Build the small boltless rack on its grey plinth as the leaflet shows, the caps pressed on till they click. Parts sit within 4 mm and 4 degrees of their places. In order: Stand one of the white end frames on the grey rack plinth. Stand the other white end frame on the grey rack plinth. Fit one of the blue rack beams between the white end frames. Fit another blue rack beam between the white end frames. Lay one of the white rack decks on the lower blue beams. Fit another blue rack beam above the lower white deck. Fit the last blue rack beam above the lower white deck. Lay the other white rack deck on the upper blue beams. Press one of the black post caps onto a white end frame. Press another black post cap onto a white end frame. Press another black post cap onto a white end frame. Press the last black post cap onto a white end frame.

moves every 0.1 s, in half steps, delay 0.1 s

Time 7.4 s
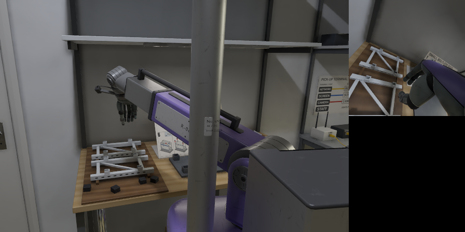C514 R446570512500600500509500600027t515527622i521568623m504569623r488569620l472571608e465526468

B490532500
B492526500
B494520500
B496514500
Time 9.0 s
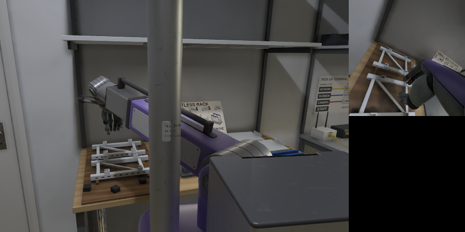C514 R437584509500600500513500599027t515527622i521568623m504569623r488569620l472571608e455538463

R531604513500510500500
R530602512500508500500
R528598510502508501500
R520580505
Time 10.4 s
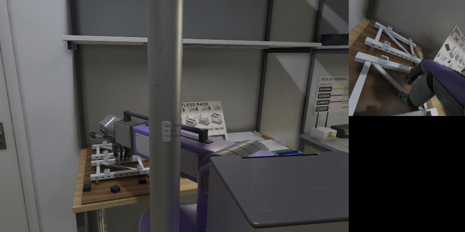C514 R444618512500600500521500598027t515527622i521568623m504569623r488569620l472571608e459567465

R503528499
R503522499
R503512499
hold
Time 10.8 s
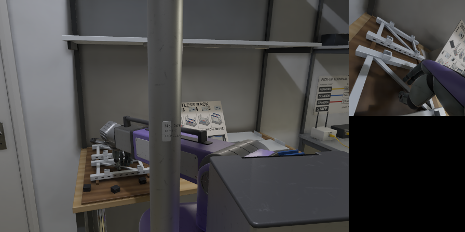C514 R444624512500600500521500598027t515527622i521568623m504569623r488569620l472571608e459571465

hold
Rt500501500i500499500m500499500r500497500l500498500
Rt500505500i500496500m500496500r500494500l500495500
Rr500494500
Ri500496500m500496500r500494500l500495500
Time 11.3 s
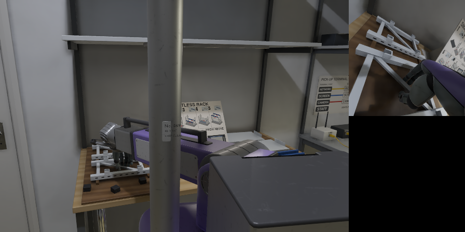C514 R444624512500600500521500598022t515529622i521566623m504567623r488565620l472568608e460571465

Rt500504500i500496500m500496500r500494500l500495500
Rt500504500i500496499m500496500r500494500l500495500
Rt500504500i500495499m500496500r500494500l500495500
Rt500504500i500501500m500496500r500494500l500495500
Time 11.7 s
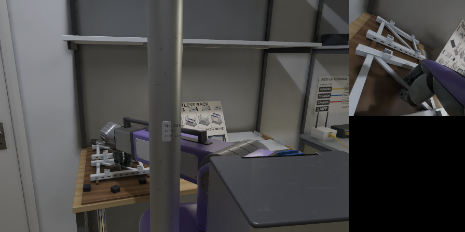C514 R444624512500600500521500598013t515534622i521563623m504562623r488558620l472562608e460571465

Rt500504500i500502500m500496500r500499499l500495500
Rt500504500m500496500r500500499l501494499
Rt500501499m500500499l501499500
Rt501509496i500496499m500498498r500499499l501502500
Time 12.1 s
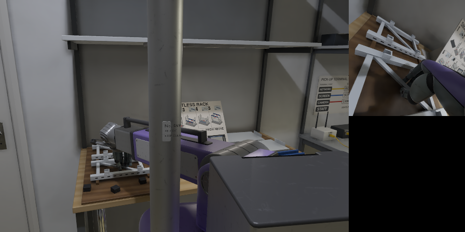C514 R444624512500600500521500598010t515537622i521564623m504559623r487557620l472556607e460571465

Rt502517492i499491498m500495497r501497499
Rt503522490i499488497m500493497r501496499
Rt502520491
hold
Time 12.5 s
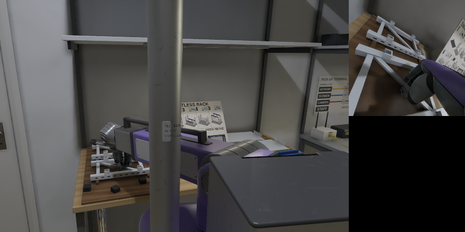C514 R444624512500600500521500598006t516539621i521561622m503559622r488557620l473559608e460571465

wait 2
R503496499
R502482501
R502462501
R503442499i500490497m501492497l500499500
R503432499
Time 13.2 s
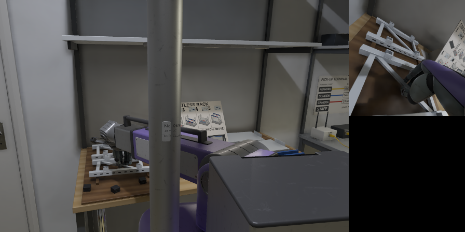C514 R444619512500600500521500598005t516540621i520562622m503559622r488555619l473559608e460566465

R503440499t500518491i500487496r500498499
R503454499
R501474498
hold
